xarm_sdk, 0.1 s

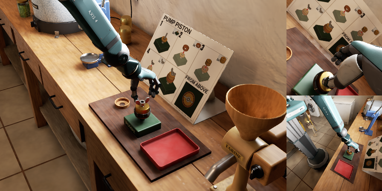R 717 14 130, 0 0 -100, 100 0 0, 50, tips 16 16 124, 21 80 125, 4 80 125. Camera 133 -747 803, 50 65 -57, 80 -60 0
arm.set_servo_cartesian([717.4, 14.5, 129.8, 180.0, 0.1, 90.0])
arm.set_gripper_position(439)
arm.move_thumb(15.7, 15.5, 124.2)
arm.move_index(21.1, 80.1, 125.2)
arm.move_middle(4.2, 80.1, 125.2)

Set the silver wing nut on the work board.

arm.set_servo_cartesian([713.2, -11.6, 129.3, 180.1, 0.1, 87.6])
arm.set_gripper_position(457)
arm.move_thumb(15.3, 14.0, 124.2)
arm.move_index(21.1, 80.3, 125.2)
arm.move_middle(4.1, 79.4, 125.5)
